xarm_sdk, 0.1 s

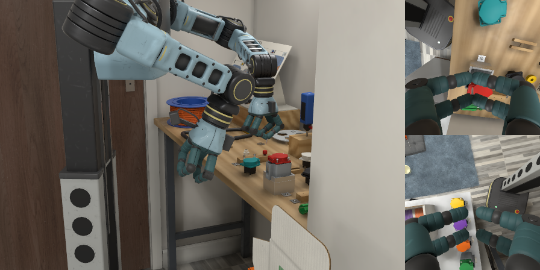R 202 -374 196, -43 -10 -90, -23 97 0, 9, tips 19 -13 109, 19 12 109, -19 13 109, -19 -13 109. L 389 97 144, 2 -3 -100, 82 58 0, 0, tips 19 6 109, 19 -7 108, -19 -6 109, -19 7 109. Base. Camera 293 -1351 575, -6 96 -28, 100 6 -1
right.set_servo_cartesian([202.2, -374.5, 195.5, -180.0, -26.0, -166.8])
right.set_gripper_position(66)
right.move_thumb(18.6, -12.7, 108.6)
right.move_index(18.6, 12.1, 109.2)
right.move_middle(-18.6, 12.5, 108.8)
right.move_ring(-18.6, -12.7, 109.0)
left.set_servo_cartesian([388.8, 97.2, 144.3, 179.9, 2.0, 125.3])
left.set_gripper_position(0)
left.move_thumb(18.6, 5.8, 108.7)
left.move_index(18.6, -7.4, 108.4)
left.move_middle(-18.6, -6.5, 109.5)
left.move_ring(-18.6, 6.6, 109.3)
base.move(0.0, 0.0, 0.0)

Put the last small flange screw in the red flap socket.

right.set_servo_cartesian([202.3, -374.5, 195.5, -180.0, -26.0, -166.7])
right.move_thumb(18.6, -12.7, 108.5)
right.move_index(18.6, 12.6, 108.9)
right.move_middle(-18.6, 12.6, 108.7)
right.move_ring(-18.6, -12.7, 108.9)
left.set_servo_cartesian([395.2, 89.0, 135.2, 180.2, 14.7, 138.9])
left.move_thumb(18.6, 4.6, 108.8)
left.move_index(18.6, -6.0, 107.1)
left.move_middle(-18.6, -3.9, 107.4)
left.move_ring(-18.6, 4.2, 107.2)
base.move(0.0, 0.1, 0.0)
